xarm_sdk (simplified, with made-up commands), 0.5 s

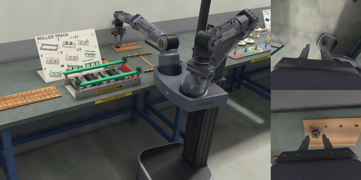R 161 -837 59, 0 0 -100, -98 -21 0, 43. L 267 446 333, 0 0 -100, 34 -94 0, 43. Base. Camera 1012 1426 981, -36 -79 -49, -92 38 6
right.set_servo_cartesian([160.5, -837.2, 58.5, -179.9, 0.2, -78.2])
right.set_gripper_position(336)
left.set_servo_cartesian([267.3, 445.7, 332.6, 179.8, 0.1, 20.2])
left.set_gripper_position(334)
base.move(0.0, 0.0, 0.0)

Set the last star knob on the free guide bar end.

right.set_servo_cartesian([161.3, -835.8, 53.7, -179.9, 0.2, -78.2])
left.set_servo_cartesian([267.4, 445.9, 332.5, 179.8, 0.1, 20.2])
base.move(0.0, -0.1, 0.0)
